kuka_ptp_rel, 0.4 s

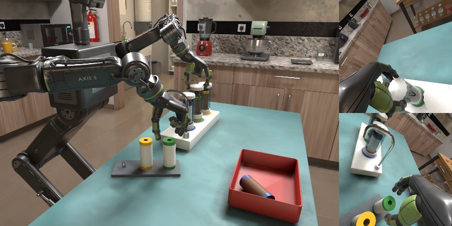R joints 115 68 -109 98 113 -59 -23, 490 -299 123, -1 0 -100, 67 74 -1, 53, tips 15 13 124, 24 81 125, 6 81 125, -10 40 66, -22 39 59. L joints 119 14 -101 94 83 -94 105, 502 28 183, -1 -1 -100, -88 -47 1, 50, tips 16 -14 125, 24 -80 125, 7 -79 125, -10 -42 56, -22 -42 51. Torso joints 341. Base. Camera 684 -932 432, -27 90 -35, 96 29 1

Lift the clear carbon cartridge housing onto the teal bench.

R: PTP_REL {A1 0.00, A2 -0.06, A3 -0.05, A4 0.15, A5 -0.14, A6 0.11, A7 0.21}
R: GRIP(53.6)
L: PTP_REL {A1 0.65, A2 -7.89, A3 -3.49, A4 -11.00, A5 7.60, A6 -9.06, A7 15.93}
L: GRIP(35.4)
